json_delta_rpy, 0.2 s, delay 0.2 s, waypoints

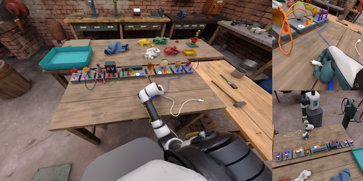R 473 -378 796, 39 2 -92, 4 -100 0, 2, tips 18 33 106, 18 58 108, 7 43 68, -10 40 61, -21 40 55. Base. Camera 99 -35 1391, 57 -27 -77, -39 -92 3

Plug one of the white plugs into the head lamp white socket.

{"arm": {"position": {"x": 5.7, "y": -5.1, "z": 16.4}, "rotation": {"roll": 0.1, "pitch": 0.0, "yaw": 0.0}, "grip": 0.00, "thumb": {"thumb_x": 1.0, "thumb_y": 9.6, "thumb_z": -5.0}, "index": {"index_x": 2.0, "index_y": -10.5, "index_z": -5.9}, "middle": {"middle_x": 0.0, "middle_y": 1.1, "middle_z": -3.9}, "ring": {"ring_x": 0.1, "ring_y": 1.3, "ring_z": -2.9}, "little": {"little_x": -0.1, "little_y": 1.0, "little_z": -2.3}}, "base": {"forward": 0.1, "left": 0.0, "turn_left": 0.0}}
